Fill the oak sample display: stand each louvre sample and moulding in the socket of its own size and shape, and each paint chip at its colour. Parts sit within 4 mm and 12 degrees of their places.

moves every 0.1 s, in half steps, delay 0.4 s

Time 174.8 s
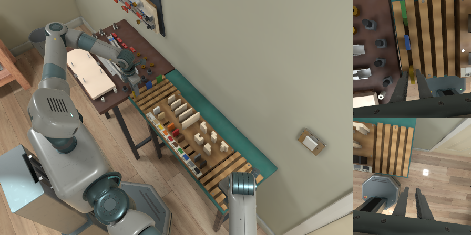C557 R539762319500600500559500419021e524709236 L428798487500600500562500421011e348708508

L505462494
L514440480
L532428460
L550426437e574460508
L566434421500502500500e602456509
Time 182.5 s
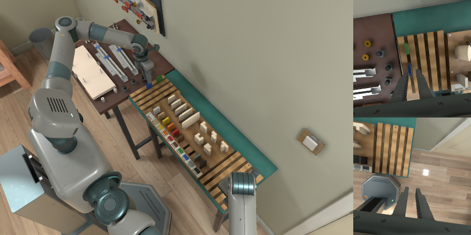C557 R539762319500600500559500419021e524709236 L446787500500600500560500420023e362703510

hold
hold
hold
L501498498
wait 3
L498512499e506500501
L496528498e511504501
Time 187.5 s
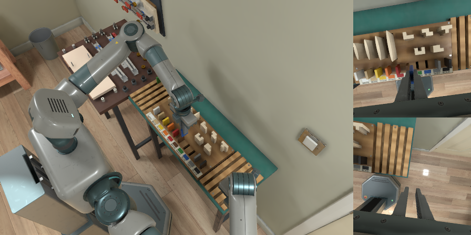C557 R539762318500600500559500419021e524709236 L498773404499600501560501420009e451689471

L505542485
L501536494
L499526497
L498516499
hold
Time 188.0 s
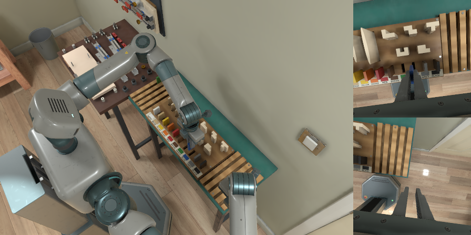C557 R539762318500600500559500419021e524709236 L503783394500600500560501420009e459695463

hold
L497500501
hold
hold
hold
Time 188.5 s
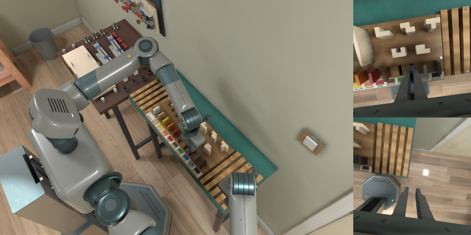C557 R539762318500600500559500419021e524709236 L504788393500600500560500420009e460698462

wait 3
L495496502
hold
hold
L497498501
hold
hold
L498502499
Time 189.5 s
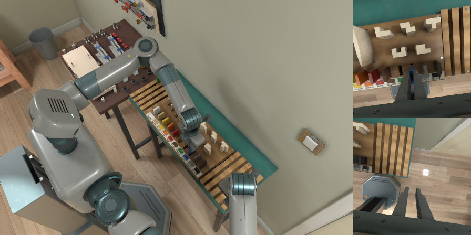C557 R539762318500600500559500419021e524709236 L504788394500600500560500420009e459698463

L498506499
L496510500
L496512500
L496512500
L497512501
L497512501
L497512501
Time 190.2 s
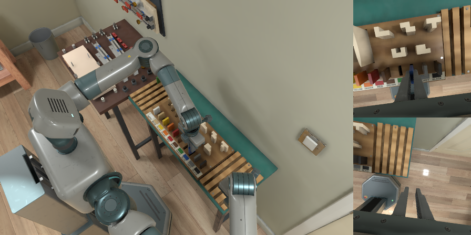C557 R539762318500600500559500419021e524709236 L504790394500600500560500420009e460699463

L497512501
L497512501
L497512501
L498514499
L498514499
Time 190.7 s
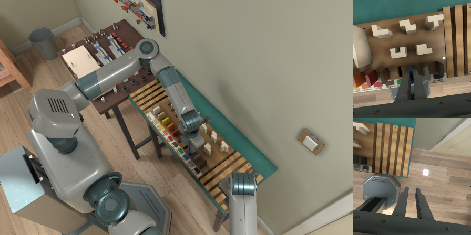C557 R539762318500600500559500419021e524709236 L504793394500600500560500420009e460701462

L496512500
L496508500
hold
hold
hold
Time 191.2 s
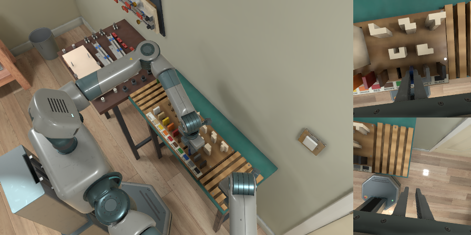C557 R539762318500600500559500419021e524709236 L504796394500600500560500420009e460703462

L497498501500500500514
L497496501
L497486501
L497470501
L495444506
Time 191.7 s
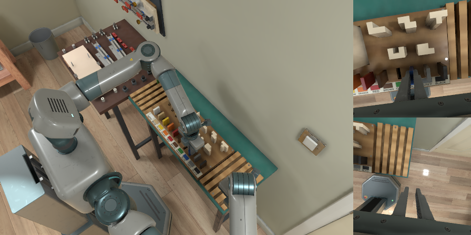C557 R539762318500600500559500419021e524709236 L503797394500600500560500420017e460703462

L492424516
L482418547
L469428578
L458450606e425464584
L454468620
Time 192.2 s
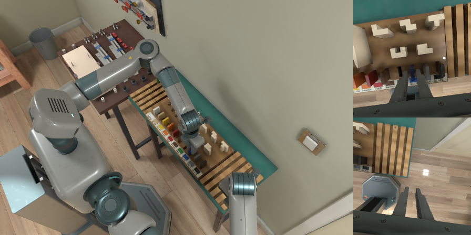C557 R539762318500600500559500419021e524709236 L503789395500600500560500420023e459698464

L453484626
L452494628
L451500630
L450504629e403508573
L450506629500498500500e399506567
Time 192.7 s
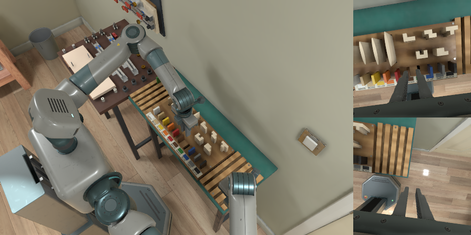C557 R539762319500600500559500419021e524709236 L495779416500600500560500420023e443691480

L451506630
L452504628
L452504628
L451506627
L451506630e406508535
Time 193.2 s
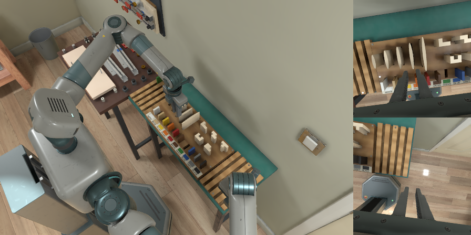C557 R539762318500600500559500419021e524709236 L485780444500600499560499420023e420693496

L451506630
L453504626
L454506620502498501500
L456508612
L460508603
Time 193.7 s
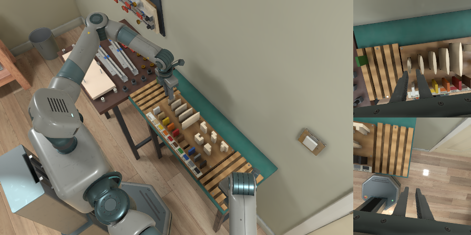C557 R539762319500600500559500419021e524709236 L475781471500600499560499420023e398696506

L464508594
L469508583e464506505
L473510571
L477512562
L480514552
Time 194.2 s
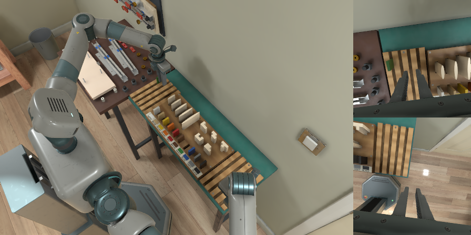C557 R539762319500600500559500419021e524709236 L466783495500600499561499421023e383699509

L483516541
L486516529
L491512518
L496508509
L496504503
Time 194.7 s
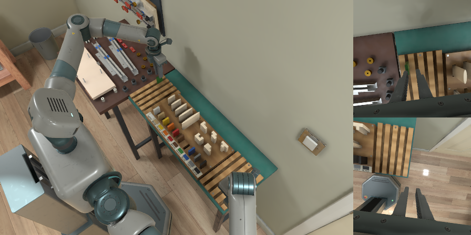C557 R539762319500600500559500419021e524709236 L461786508500600499561500421023e377701510

L497502501
hold
hold
hold
hold
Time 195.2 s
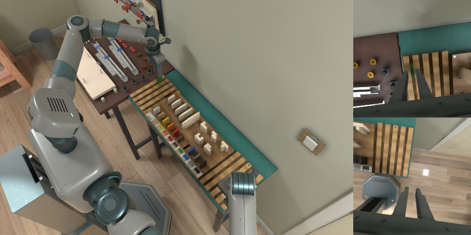C557 R539762319500600500559500419021e524709236 L460788511500600500561500421023e377702510

hold
L499498497
hold
L499498497
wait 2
L498514499
L498528499
L498542499
L500546500
L500540500
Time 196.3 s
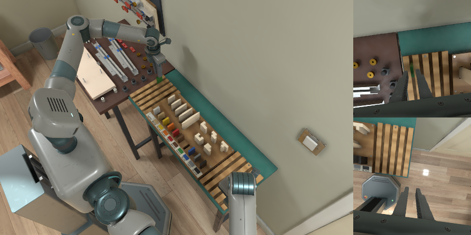C557 R539762319500600500559500419021e524709236 L460788511500600500561500421023e377703510

L498530499
L498516499
hold
hold
hold
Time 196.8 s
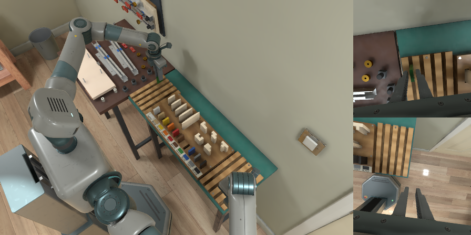C557 R539762319500600500559500419021e524709236 L460797511500600500561500421023e378707510

L498498499500500500477
hold
hold
L498498499
L498496499
